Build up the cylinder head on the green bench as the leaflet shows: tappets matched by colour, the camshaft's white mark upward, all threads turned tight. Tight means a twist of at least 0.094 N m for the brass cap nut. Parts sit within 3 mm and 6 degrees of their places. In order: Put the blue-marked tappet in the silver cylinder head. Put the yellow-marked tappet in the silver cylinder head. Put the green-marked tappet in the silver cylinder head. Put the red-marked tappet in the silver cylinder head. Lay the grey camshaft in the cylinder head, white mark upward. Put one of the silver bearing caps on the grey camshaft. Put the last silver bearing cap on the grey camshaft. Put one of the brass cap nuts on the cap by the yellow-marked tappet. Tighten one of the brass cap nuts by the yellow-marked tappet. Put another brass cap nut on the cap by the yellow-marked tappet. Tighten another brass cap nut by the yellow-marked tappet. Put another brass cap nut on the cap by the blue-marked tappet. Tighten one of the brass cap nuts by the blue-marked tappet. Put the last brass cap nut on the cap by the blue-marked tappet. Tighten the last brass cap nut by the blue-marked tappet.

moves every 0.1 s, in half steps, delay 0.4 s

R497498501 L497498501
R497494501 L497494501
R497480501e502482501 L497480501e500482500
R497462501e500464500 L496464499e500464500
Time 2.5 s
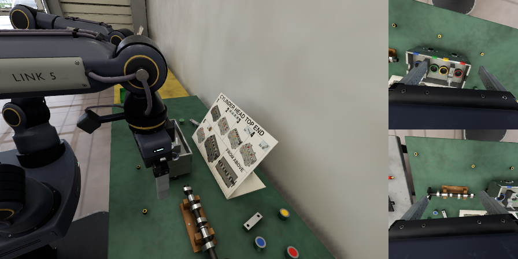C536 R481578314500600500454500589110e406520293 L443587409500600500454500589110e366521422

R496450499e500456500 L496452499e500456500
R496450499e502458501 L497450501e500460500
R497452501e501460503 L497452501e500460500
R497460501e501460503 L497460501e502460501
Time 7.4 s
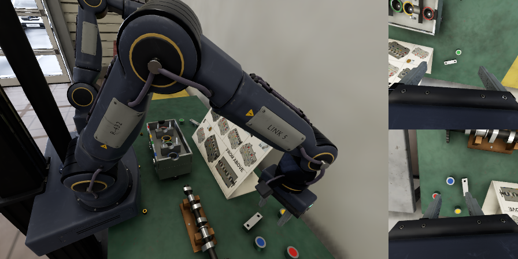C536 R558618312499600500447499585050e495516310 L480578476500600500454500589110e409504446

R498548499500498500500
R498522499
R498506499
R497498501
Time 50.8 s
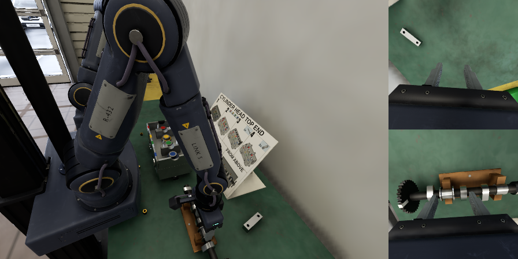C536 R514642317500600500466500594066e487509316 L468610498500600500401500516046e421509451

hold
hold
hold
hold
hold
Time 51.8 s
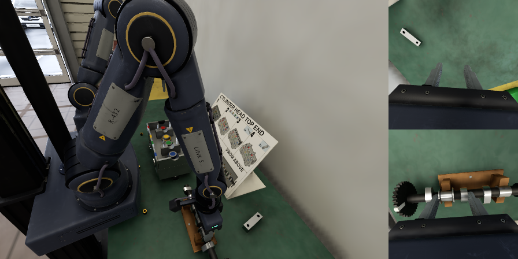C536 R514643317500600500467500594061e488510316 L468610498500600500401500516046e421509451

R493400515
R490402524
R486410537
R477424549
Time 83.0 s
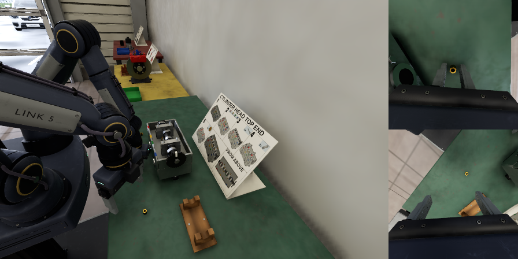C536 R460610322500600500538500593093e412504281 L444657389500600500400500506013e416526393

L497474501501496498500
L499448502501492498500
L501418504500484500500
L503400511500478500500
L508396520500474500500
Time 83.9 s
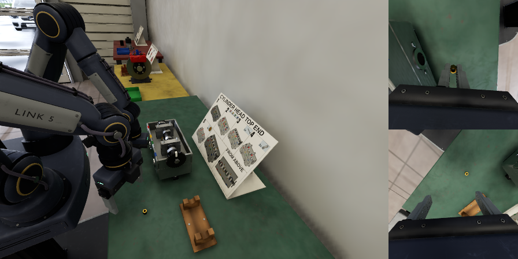C536 R460610322500600500538500593093e412504281 L445638391501600500400501492012e401512394

L543436575502474501500
L547446581502474501500
L547462581500476500500
L533490559500480500500
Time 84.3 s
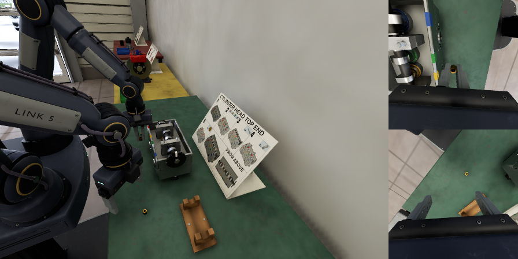C536 R460610322500600500538500593093e412504281 L451618401501600500404500471012e393506401

L517514537500484500500
L507516517
L501504503501498498500
hold
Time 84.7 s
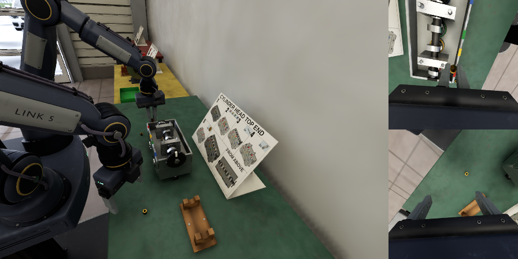C536 R460610322500600500538500593093e412504281 L462608418500600500411500453012e397509406

hold
L499516502
L499532502
L497532501
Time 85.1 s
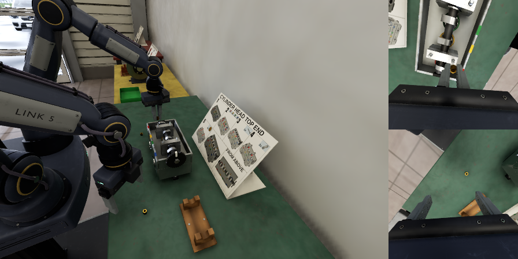C536 R460610322500600500538500593093e412504280 L464610421500600500414500449012e399510406

L498522499
L498520499
L497516501500508500500
L497508501500542500500
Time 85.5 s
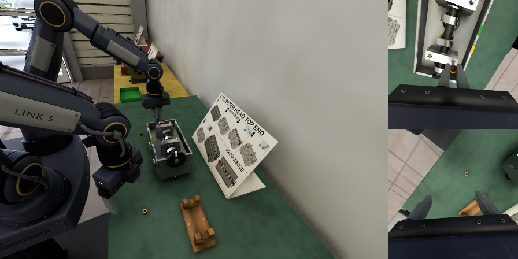C536 R460610322500600500538500593093e412504281 L464615421500600500414500449012e401512406

L496506501500580500500
L496506501500598500500
L496506501500602500500
L496504501500604500500
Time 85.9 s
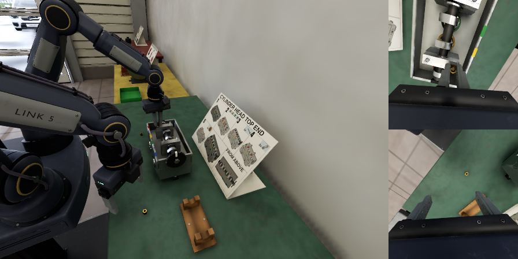C536 R460610322500600500538500593093e412504281 L464618421500600500411500455012e403513408

L496504501500602500500
L497504501500602500500
L497504501500602500500
L497504501500602500500
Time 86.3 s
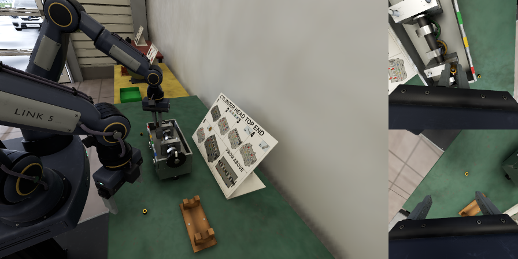C536 R460610322500600500538500593093e412504281 L464618421500600500403500526012e401513416

L497504501500604500500
L497504501500600500500
L497504501500602500500
L498504499500602500500
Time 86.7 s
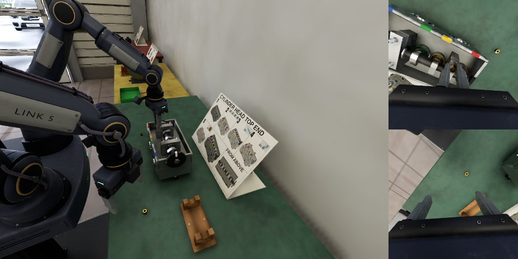C536 R460610322500600500538500593093e412504281 L464618421501600500449500586012e400514424

L498504499500604500500
L498504499500602500500
L498504499502602501500
L498504499500604500500
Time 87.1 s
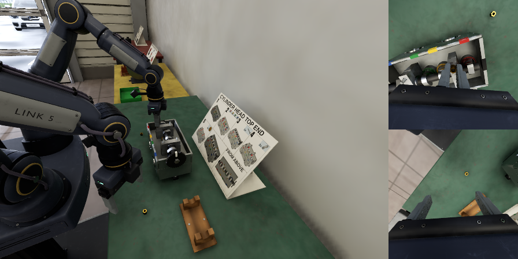C536 R460610322500600500538500593093e412504281 L464618421501600500523500597012e399516431

L498504499500604500500
L498504499500604500500
L498504499500602500500
L498504499500604500500
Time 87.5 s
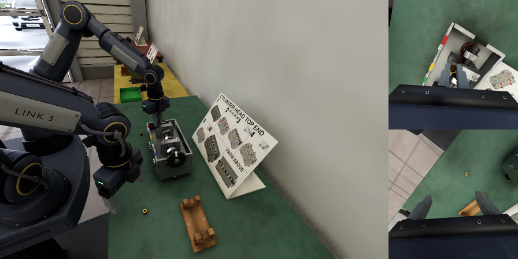C536 R460610322500600500538500593093e412504281 L464618421500600500584500554012e399519437

L498504499500604500500
L498504499500602500500
L498504499500594500500
L498502499500558500500
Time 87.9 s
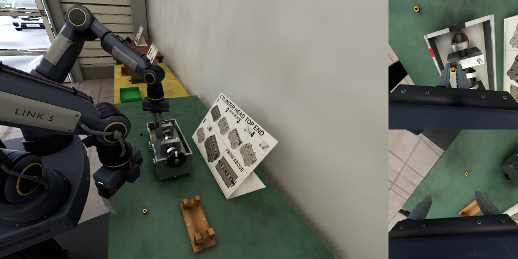C536 R460610322500600500538500593093e412504281 L464618421500600500598500479012e398522443

hold
L496502499500504500500
hold
L496502499500500500510
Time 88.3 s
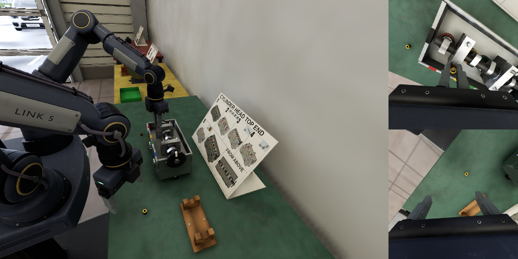C536 R460610322500600500538500593093e412504281 L464618421500600500560500420012e398525447

L496502499500500500509
hold
hold
hold
hold
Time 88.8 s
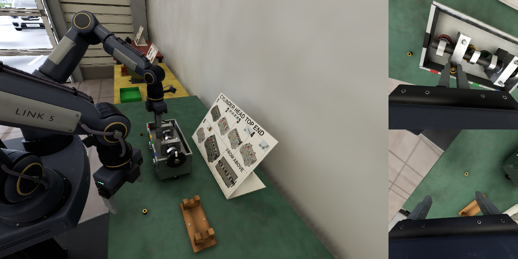C536 R460610322500600500538500593093e412504280 L464618421500600500557500418012e398525447

L499500502500494500500
L499500502500456500500
L498498499500416500500
L496498499500398500500
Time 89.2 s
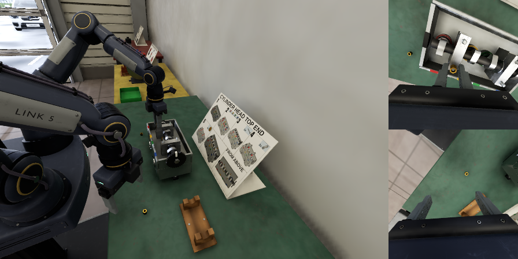C536 R460610322500600500538500593093e412504280 L464619421500600500557500418021e398525447

L498498499500394500500
L498498499500394500500
L498498499501394498500
L497500501500396500500
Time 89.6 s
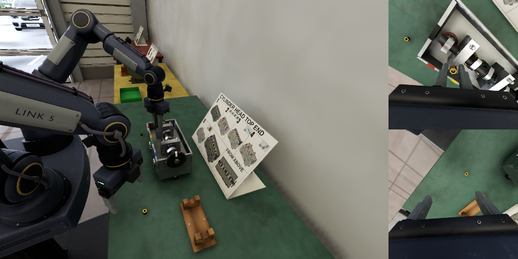C536 R460610322500600500538500593093e412504280 L464619421500600500591500458021e399523443

L497498501500396500500
L498498499500394500500
L496498499500396500500
L498498499500396500500
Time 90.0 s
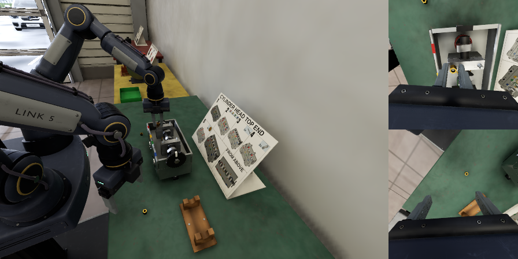C536 R460610322500600500538500593093e412504280 L464619421500600500593500537021e399519437

L498498499500396500500
L497500501500394500500
L497500501500392500500
L498500499500394500500
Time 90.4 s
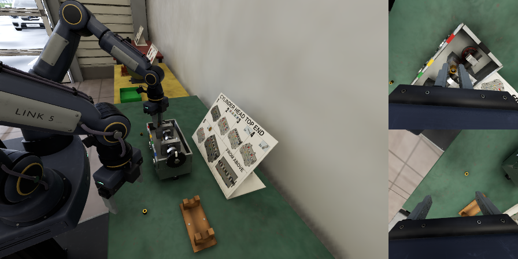C536 R460610322500600500538500593093e412504280 L464619421500600500538500592021e399516430

L498498499500394500500
L496498501500396500500
L496498501501394498500
L498500499501394498500
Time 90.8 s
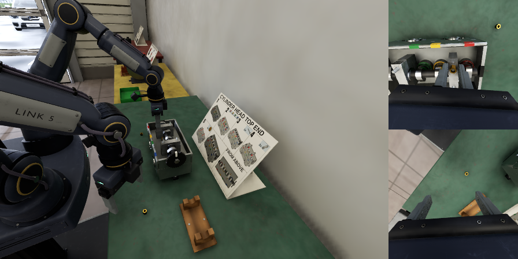C536 R460610322500600500538500593093e412504280 L464619421500600500459500591021e401514423

L498500499500396500500
L497498501500398500500
L497498501500396500500
L498498499500394500500
